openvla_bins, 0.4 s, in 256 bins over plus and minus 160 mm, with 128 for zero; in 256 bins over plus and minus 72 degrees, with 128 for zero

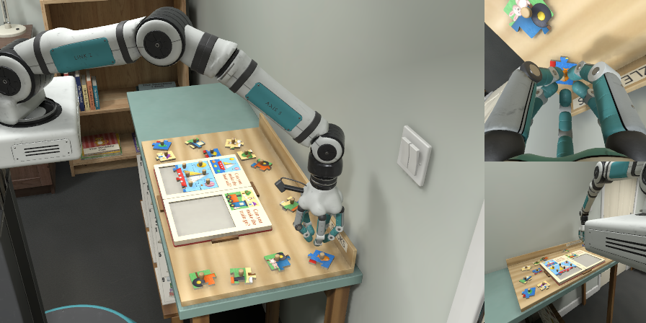R 178 175 1288, -2 85 53, 96 -13 25, 21, tips 0 -18 147, 18 -6 146, 11 15 146, -11 15 146, -18 -6 147. Base. Camera 911, 1 -85 -53

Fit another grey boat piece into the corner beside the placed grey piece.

139 133 120 128 128 128 33 128 128 128 128 128 128 128 128 128 128 128 128 128 128 128 128 128 128
